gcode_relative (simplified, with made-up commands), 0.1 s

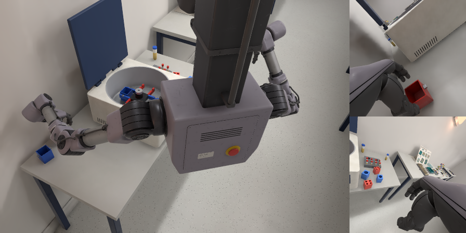R 504 -400 400, 0 -1 -100, 100 -1 0, 53, tips 15 13 124, 24 81 125, 5 81 125, -11 40 66, -27 38 59. L 506 560 87, 0 0 -100, -76 65 0, 67, tips 15 -6 124, 24 -87 125, 5 -88 125, -11 -40 66, -27 -37 59. Base. Camera -569 274 1183, 68 -19 -71, -23 -97 4

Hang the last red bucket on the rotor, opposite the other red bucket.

T1 G91 G1 X0.0 Y0.0 Z0.0 A0.0 B0.0 C0.0 S52.9
T2 G91 G1 X1.0 Y0.0 Z-4.1 A0.0 B0.0 C-0.5 S64.6
T2 M100 (thumb) -0.1 -2.3 0.0
T2 M100 (index) 0.3 2.2 0.0
T2 M100 (middle) 0.0 2.2 0.0
